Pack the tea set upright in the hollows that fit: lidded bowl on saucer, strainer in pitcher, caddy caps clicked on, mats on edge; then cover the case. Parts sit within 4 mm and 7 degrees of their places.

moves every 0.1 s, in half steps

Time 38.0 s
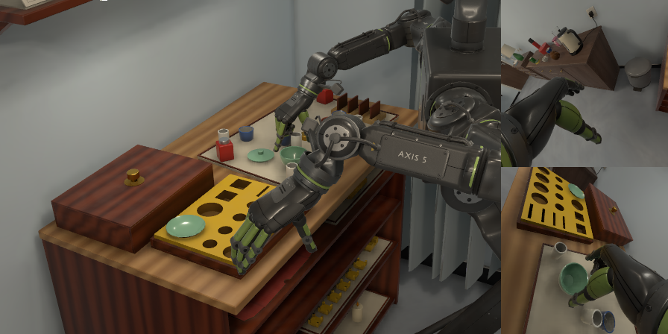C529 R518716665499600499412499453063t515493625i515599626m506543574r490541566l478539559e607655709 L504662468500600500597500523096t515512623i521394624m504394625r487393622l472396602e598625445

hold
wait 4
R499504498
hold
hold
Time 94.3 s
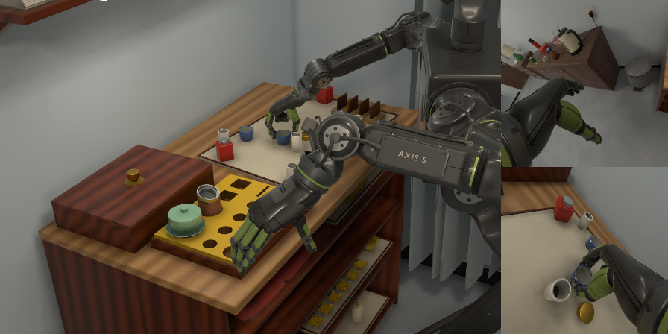C529 R512728703499600500404499529038t515519624i524573625m506572625r490540565l479539558e607657708 L504662468500600500597500523096t515512623i521394624m504394625r487393622l472396602e598625445

R500482500m500496499r500500497
R501460496t501509499r500500497l501501498
R499436479l500500498
R497424459r500500497l500500498
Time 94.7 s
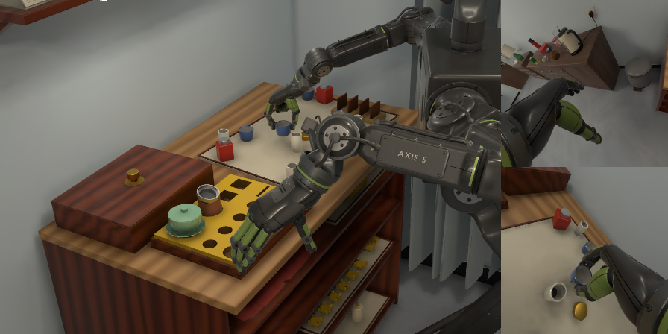C529 R512716700499600501404499529038t515519624i524573625m507572625r490540561l479540555e609653709 L504662468500600500597500523096t515512623i521394624m504394625r487393622l472396602e598625445

R494438430t501510498i499494499l500500498
R493466408t501512498i499493499m500495499r500501497l500501498
R489488396t502513498l500501498
R488498392i499492498m499494498l500501498
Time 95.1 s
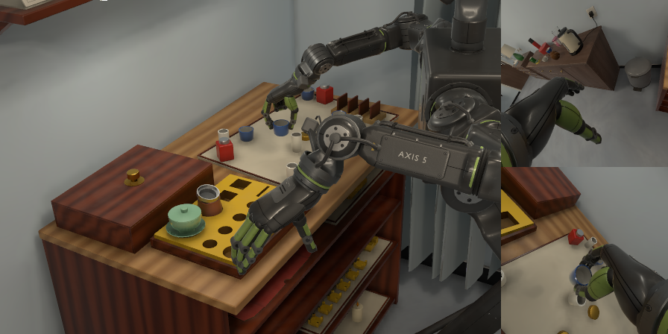C529 R511709682499600501404499529038t515520624i524573626m507572625r490541558l479540553e604657708 L504662468500600500597500523096t515512623i521394624m504394625r487393622l472396602e598625445

R490502392r500501499e443544485
R492504391l500501499e434548478
R492502391499498498500t501514497m500495499r499501499
R492504391
